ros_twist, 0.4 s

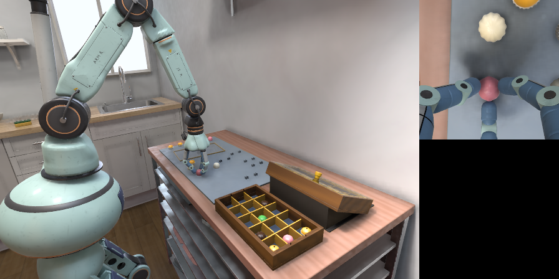R 361 -43 30, -1 0 -100, 93 -36 -1, 23, tips 0 -19 147, 17 10 146, -17 10 147. Base. Camera 28 -789 425, 44 84 -32, 87 -48 -8

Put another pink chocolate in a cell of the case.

twist: {linear: {x: 0.000, y: 0.000, z: 0.000}, angular: {x: 0.00, y: 0.00, z: 0.00}}
gripper: {position: 0.003}
thumb: {thumb_x: 0.000, thumb_y: 0.010, thumb_z: 0.000}
index: {index_x: -0.007, index_y: -0.004, index_z: 0.000}
middle: {middle_x: 0.012, middle_y: -0.004, middle_z: 0.000}
cmd_vel: {linear: {x: 0.000, y: 0.000}, angular: {z: 0.000}}
